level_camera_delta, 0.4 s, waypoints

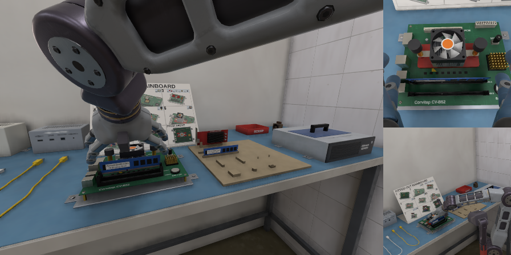R -144 123 336, -24 68 69, 95 0 32, 126, tips 19 -82 142, 18 82 142, -18 78 145, -18 -78 145. Base. Head -19 12. Camera 214, 0 22 98, 100 0 0

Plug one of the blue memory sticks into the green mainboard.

R501492499500500500500t500502501i500498501m500497501r500503501 B500500500 E500500
